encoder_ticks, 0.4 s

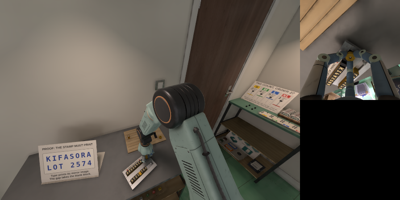R joints -9 30 117 -2 27 166, 420 68 37, -1 0 -100, -91 -41 0, 19, tips 0 -17 146, 15 9 146, -15 9 146. Torso joints 301. Base. Camera 55 178 726, 80 -31 -52, -36 -93 0
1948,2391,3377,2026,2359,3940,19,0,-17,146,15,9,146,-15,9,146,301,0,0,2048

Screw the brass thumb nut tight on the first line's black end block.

1948,2385,3376,2027,2367,3936,24,0,-21,146,18,11,146,-18,10,146,301,0,0,2048
